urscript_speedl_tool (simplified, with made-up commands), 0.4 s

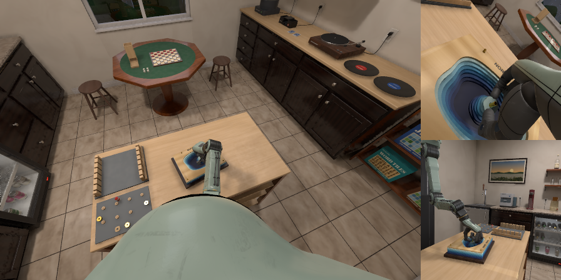R -61 904 520, 8 100 -3, -65 7 76, 13, tips 23 34 129, 24 77 131, 8 54 78, -13 50 69. Base. Camera 954, 0 80 59, 100 0 0

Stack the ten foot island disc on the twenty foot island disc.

speedl(in_tool([0.001, -0.002, -0.001, 0.01, 0.01, 0.01]), a=5)
rq_move(224)
set_thumb([-0.002, -0.007, 0.005])
set_index([-0.001, 0.009, 0.001])
set_middle([0.000, 0.000, 0.000])
set_ring([0.000, 0.000, 0.000])
set_base([0.000, 0.000, 0.000])
